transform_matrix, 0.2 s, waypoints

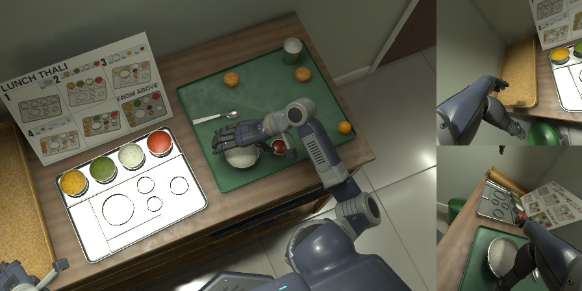R 421 -322 76, 1 18 -98, 59 80 15, 96, tips 15 -36 106, 21 130 107, 3 130 108, -13 130 104, -31 124 85. L 469 309 200, 0 0 -100, -97 -24 0, 96, tips 15 12 123, 21 -106 124, 4 -106 125, -13 -107 122, -28 -104 102. Base. Camera 121 19 1369, 26 -22 -94, -64 -77 0
right matrix: -0.811 0.585 0.008 0.421 0.577 0.797 0.178 -0.322 0.098 0.149 -0.984 0.076; gripper: 0.096; thumb: 0.015 -0.036 0.106; index: 0.021 0.130 0.107; middle: 0.003 0.130 0.108; ring: -0.013 0.130 0.104; little: -0.031 0.124 0.085
left matrix: 0.237 -0.971 0.001 0.469 -0.971 -0.237 0.001 0.309 -0.001 -0.001 -1.000 0.200; gripper: 0.096; thumb: 0.015 0.012 0.123; index: 0.021 -0.106 0.124; middle: 0.004 -0.106 0.125; ring: -0.013 -0.107 0.122; little: -0.028 -0.104 0.102
base: 0.000 0.000 0.000

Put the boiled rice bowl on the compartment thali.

right matrix: -0.811 0.586 0.007 0.422 0.577 0.797 0.178 -0.322 0.099 0.149 -0.984 0.067; thumb: 0.015 -0.026 0.115; index: 0.021 0.123 0.113; middle: 0.004 0.123 0.114; ring: -0.013 0.124 0.110; little: -0.028 0.119 0.090
left matrix: 0.237 -0.971 0.000 0.470 -0.971 -0.237 0.001 0.309 -0.001 -0.001 -1.000 0.200
